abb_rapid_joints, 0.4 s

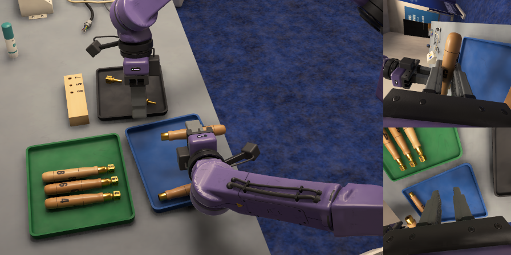R joints 134 41 21 79 -13 -70 -137, 588 -348 106, 10 25 -96, -36 -89 -27, 26. L joints 89 -1 69 55 22 -56 4, 520 -224 115, -24 -94 -25, 6 24 -97, 21. Torso joints 686. Camera 901 636 976, -30 -68 -67, -91 41 -1
T_ROB_R: MoveAbsJ [134.1,40.8,21.2,78.8,-12.9,-70.0,-137.2], vmax, fine, tool0;
T_ROB_R: g_MoveTo 25.9;
T_ROB_L: MoveAbsJ [88.6,-0.7,69.3,55.0,22.4,-56.0,3.8], vmax, fine, tool0;
T_ROB_L: g_MoveTo 20.6;
Set_torso [686.2];

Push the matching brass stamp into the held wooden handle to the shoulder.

T_ROB_R: MoveAbsJ [137.6,41.0,7.3,79.7,-18.9,-67.7,-125.6], vmax, fine, tool0;
T_ROB_L: MoveAbsJ [88.3,-0.9,69.5,55.0,22.5,-56.8,3.6], vmax, fine, tool0;
T_ROB_L: g_MoveTo 0.0;
